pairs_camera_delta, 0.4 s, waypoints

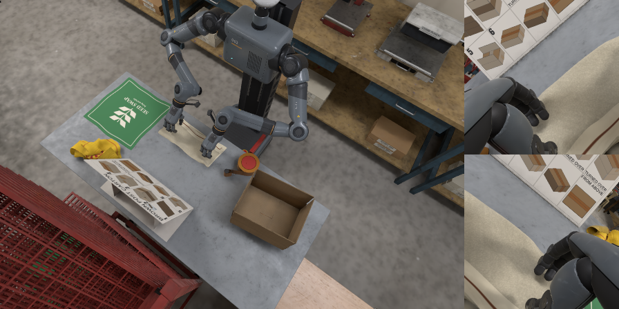R -291 -147 1443, -4 41 91, -59 73 -35, 34, tips 17 21 123, 26 70 124, 6 73 124, -15 71 121. L -119 -28 1401, -5 40 92, 60 -72 34, 32, tips 17 -23 123, 26 -71 125, 6 -73 124, -15 -72 121. Base. Camera 1299, 7 -42 -91

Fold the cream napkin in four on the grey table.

R: position x=-1 y=+3 z=+0 grip=-7 thumb thumb_x=+0 thumb_y=+4 thumb_z=+0 index index_x=+0 index_y=-2 index_z=+0 middle middle_x=+0 middle_y=-2 middle_z=+0 ring ring_x=+0 ring_y=-1 ring_z=+0 | L: position x=-4 y=+4 z=-1 rotation rx=+0.0 ry=-0.2 rz=-0.5 grip=-4 thumb thumb_x=+0 thumb_y=-1 thumb_z=+0 index index_x=+0 index_y=+1 index_z=+0 middle middle_x=+0 middle_y=+3 middle_z=+0 ring ring_x=+0 ring_y=+2 ring_z=+0 | base forward=+0 left=+0 turn_left=+0.0
